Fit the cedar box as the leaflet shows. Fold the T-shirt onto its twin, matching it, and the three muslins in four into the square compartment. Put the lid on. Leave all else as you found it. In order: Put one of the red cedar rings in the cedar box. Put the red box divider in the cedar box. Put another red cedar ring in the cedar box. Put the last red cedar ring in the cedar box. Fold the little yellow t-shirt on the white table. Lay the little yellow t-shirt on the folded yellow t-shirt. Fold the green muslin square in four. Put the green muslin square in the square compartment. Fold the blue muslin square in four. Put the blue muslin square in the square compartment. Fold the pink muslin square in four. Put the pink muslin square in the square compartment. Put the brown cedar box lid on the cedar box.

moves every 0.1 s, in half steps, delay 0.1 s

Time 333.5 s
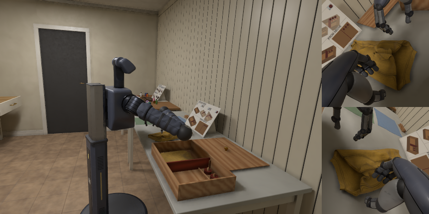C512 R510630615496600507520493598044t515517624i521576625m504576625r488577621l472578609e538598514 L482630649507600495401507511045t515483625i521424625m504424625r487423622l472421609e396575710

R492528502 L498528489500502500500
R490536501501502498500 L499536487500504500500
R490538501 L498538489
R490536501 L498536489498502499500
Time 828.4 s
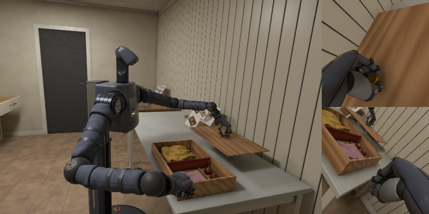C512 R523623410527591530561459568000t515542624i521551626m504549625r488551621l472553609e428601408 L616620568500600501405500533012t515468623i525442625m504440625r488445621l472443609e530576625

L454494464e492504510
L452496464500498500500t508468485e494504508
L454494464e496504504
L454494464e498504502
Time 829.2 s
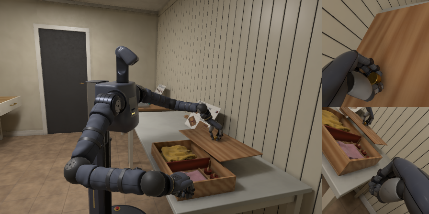C512 R523623410527591530561459568000t515542624i521551626m504549625r488551621l472553609e428600408 L596621552501600500405500530012t516468623i525441625m504440625r488445621l472443609e527579627

L454494462e504504490
L454494462500498500500
L454494464t508468485i498521490
L454496466500498500500
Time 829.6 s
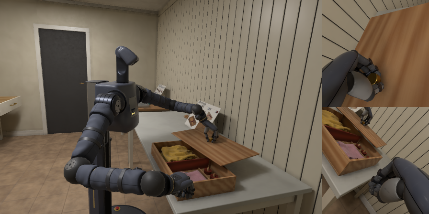C512 R523623410527591530561459568000t515542624i521551626m504549625r488551621l472553609e428600408 L586621544501600500404501528012t518468624i521441625m503441625r488445621l472443609e528580625

L454496464t504468486
L454494464t501467485i493526488m501512494r500502500l500501500
L454494464500498500500i492526488r500503500l500503500
L452494464
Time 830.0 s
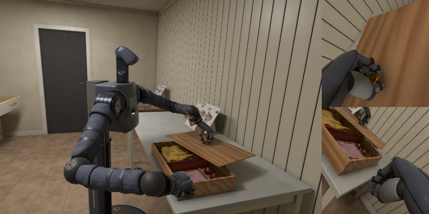C512 R523623410527591530561459568000t515542624i521551626m504549625r488551621l472553609e428600408 L576621536501600500404501528010t519466623i525443625m504441625r488445621l472444610e529583621

L454494464i496523489
L454496464500498500500t505466484i497521490m500514493
L452496464
L454496464500498500500e512506467
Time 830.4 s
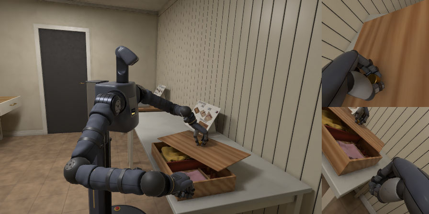C512 R523623410527591530561459568000t515542624i521551626m504549625r488551621l472553609e428600408 L566621528501600500403501526010t519467624i523444625m504442625r488447621l472446609e531586615

L454494464t502467485i496521490
L454494464502498500500
L454494464
L454496464
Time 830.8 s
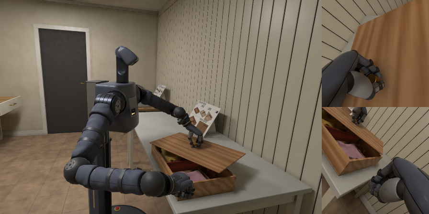C512 R523623410527591530561459568000t515542624i521551626m504549625r488551621l472553609e428600408 L556621520501600501403501524007t520466624i522445624m503441625r488447621l472446609e533588607

L454496464500498500500t499468485i497519491m502515493
L455498468
L463502472
L479508483i496519490
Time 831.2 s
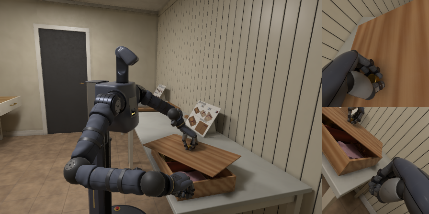C512 R523623409527591530561459568000t515542624i521551626m504549625r488551621l472553609e428600408 L546622512501600500403501524007t520466624i524447624m503441625r488447621l472446609e533592597

L492512494
L498510502t498468485i496518491
L498506502i498517492
Lt495471485r500501500
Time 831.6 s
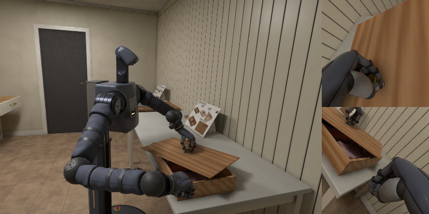C512 R523623410527591530561459568000t515542624i521551626m504549625r488551621l472553609e428600408 L544625511501600501403500523004t521464623i523448624m502442625r488447621l472446609e532594595

hold
Lt494471485i497516491r500502499
hold
Li498516492
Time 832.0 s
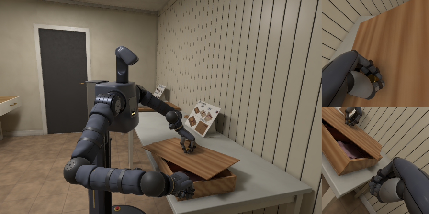C512 R523623409527591530561459568000t515542624i521551626m504549625r488551621l472553609e428600408 L544625511501600501403500524005t519464623i520447623m502441625r488448621l472446609e532594595

Lt495471486i500513494
L500498500i501511495
L500500500
L498502502t495471486i500512495r501504499e502496504
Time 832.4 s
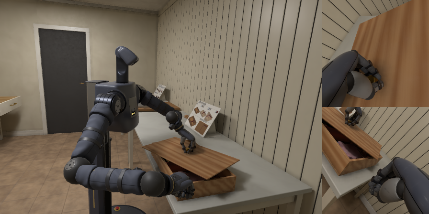C512 R523623409527591530561459568000t515542624i521551626m504549625r488551621l472553609e428600408 L544626511500600501403500524005t518464623i520448623m502441625r487446622l472446609e532594595

L498500502e502496504
L498500500e500500502
L498500500t494471485r501504498e500502500
hold
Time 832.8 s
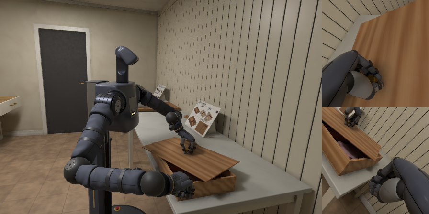C512 R523623410527591530561459568000t515542624i521551626m504549625r488551621l472553609e428600408 L544627511500600501403500523005t518464623i520448624m502441625r487447622l472446609e532594595

L500496500
hold
Lt493471486r501505498
hold
L498498500t494478491i500509496m502512495r500504498
Lt497492498i500503499m501504499r500501499
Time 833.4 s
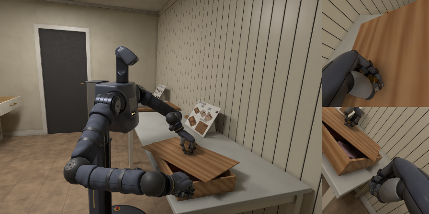C512 R523623409527591530561459568000t515542624i521551626m504549625r488551621l472553609e428601408 L544628511500600501403500523005t518464623i521448624m502441625r488447622l472446609e532595595

Lt500501500i500499500m500499500r500499500l500499500
Lt500502500i500498500m500498500r500497500l500497500
L500496502t499503500i500497500m500497500r500497500l500496500
Lt499504500i499496500m500496500r500496500l500495500
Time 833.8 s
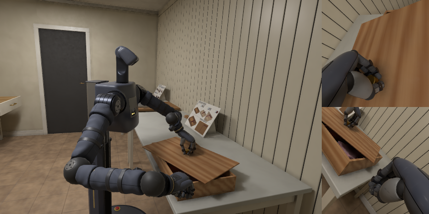C512 R523623409527591530561459568000t515542624i521551626m504549625r488551621l472553609e428601408 L544628511500600500403500524010t519467624i521445624m502438625r487444622l472444609e532595596

Lt498512500i500484500m500490499r500481500l500483500
Lt498511500i499481500m501487499r500482499l500487500
Lt498508501i500482500m501487500r501486498l499488500
Li500494501m502493500r501497499l501494499
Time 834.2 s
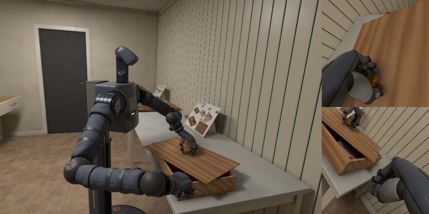C512 R523623410527591530561459568000t515542624i521551626m504549625r488551621l472553609e428600408 L544627511501600500403501524035t517477624i520428625m503427624r487427622l472430610e532595596

Li501502501m501502501r500501500
Lt499500500r500502501
Li500503500m500505500
Lr500501500
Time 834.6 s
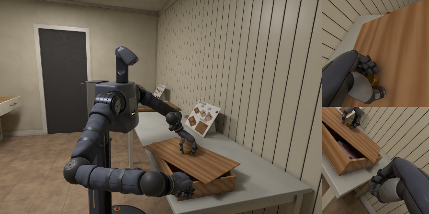C512 R523623410527591530561459568000t515542624i521551626m504549625r488551621l472553609e428601408 L544627511501600501403501524037t515479625i521427626m504426625r488426622l473425609e532595595

L500500502498498502500
hold
L502498504
L502498504
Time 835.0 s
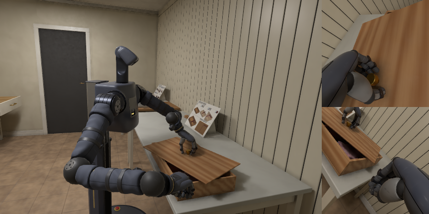C512 R523623410527591530561459568000t515542624i521551626m504549625r488551621l472553609e428601408 L544627511500600500403500523036t515479624i521428625m504427625r488427622l473425609e532595596

L500498504
L500500504
hold
hold
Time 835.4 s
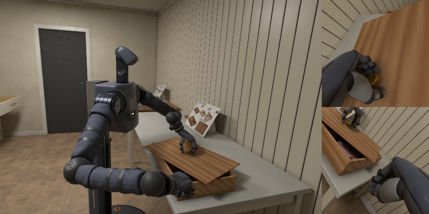C512 R523623410527591530561459568000t515542624i521551626m504549625r488551621l472553609e428601408 L544627512500600500403500523036t515479624i521428625m504428625r488427622l473425609e532595597

hold
hold
hold
L502500502
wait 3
L502500500
L504500502
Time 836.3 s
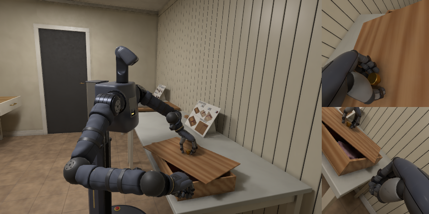C512 R523623410527591530561459568000t515542624i521551626m504549625r488551621l472553609e428601408 L545627512500600500403500523036t515479624i521428625m504428625r488427622l473425609e532595597

L506500504
hold
L502500500
hold
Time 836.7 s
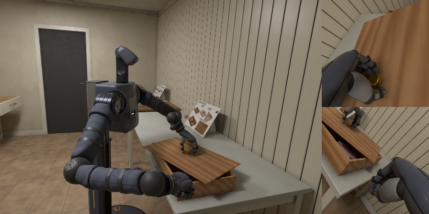C512 R523623410527591530561459568000t515542624i521551626m504549625r488551621l472553609e428601408 L546627513500600500403500523036t515479624i521428625m504428625r488427622l473425609e532594598

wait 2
Lt500496500i500504500m500504500r500504500l500505500
Lt500495500i500505500r500505500
Lt500495500i500505500m500505500r500505500l500505500
Lt500495500i500505500m500505500r500505500l500505500
